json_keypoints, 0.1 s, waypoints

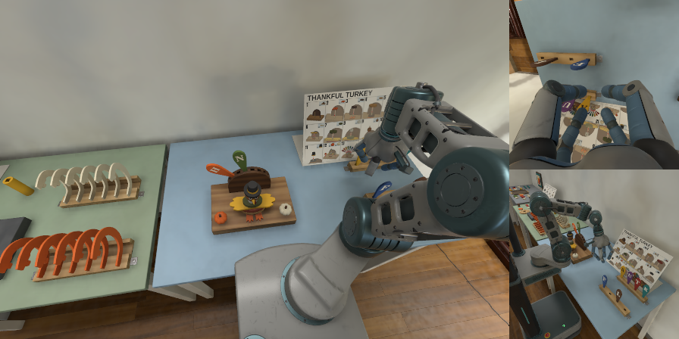R 369 -284 212, 11 -26 -96, 71 70 -11, 42, tips 0 -30 157, 31 0 158, 0 31 157, -31 0 158. Base. Head -7 54. Camera 12 153 742, 58 -8 -81, -13 -99 0
{"arm": {"points": [355.2, -253.7, 326.8, 346.8, -306.2, 214.9, 390.5, -262.8, 208.4], "thumb": [0.0, -30.3, 157.2], "index": [30.6, 0.0, 157.7], "middle": [0.0, 30.6, 157.1], "ring": [-30.7, 0.0, 157.7]}, "base": [0.0, 0.0, 0.000], "head": [-0.130, 0.945]}

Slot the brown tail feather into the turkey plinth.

{"arm": {"points": [349.9, -284.1, 319.2, 342.9, -336.8, 207.3, 386.8, -293.5, 201.3], "thumb": [0.0, -29.6, 158.0], "index": [30.7, 0.0, 157.7], "middle": [0.0, 30.7, 157.0], "ring": [-30.8, 0.0, 157.6]}, "base": [-0.2, 0.0, 0.000], "head": [-0.128, 0.940]}
